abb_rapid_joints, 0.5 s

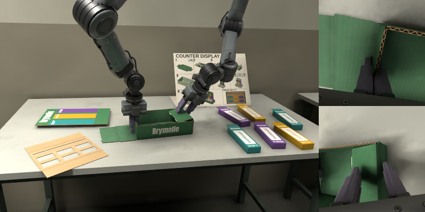R joints 24 21 -123 93 53 -65 -79, 188 -33 72, 50 10 -86, -40 -86 -32, 41. L joints 32 31 -89 80 -43 -39 -93, 294 163 15, 1 0 -100, -54 -84 0, 6. Torso joints 678. Base. Camera -410 855 481, 60 -72 -34, -76 -65 3
T_ROB_R: MoveAbsJ [23.6,20.6,-123.4,93.4,53.1,-65.3,-79.1], vmax, fine, tool0;
T_ROB_R: g_MoveTo 41.3;
T_ROB_L: MoveAbsJ [32.0,31.2,-89.4,79.5,-43.4,-39.5,-92.6], vmax, fine, tool0;
T_ROB_L: g_MoveTo 6.4;
Set_torso [678.1];
Set_base [0.0,0.0,0.0];

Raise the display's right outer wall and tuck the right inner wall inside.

T_ROB_R: MoveAbsJ [23.6,12.7,-124.7,84.6,57.0,-78.5,-82.2], vmax, fine, tool0;
T_ROB_R: g_MoveTo 41.2;
T_ROB_L: MoveAbsJ [31.7,30.5,-89.7,78.3,-42.4,-39.0,-93.2], vmax, fine, tool0;
T_ROB_L: g_MoveTo 4.6;
Set_torso [677.3];
Set_base [0.1,0.0,0.0];
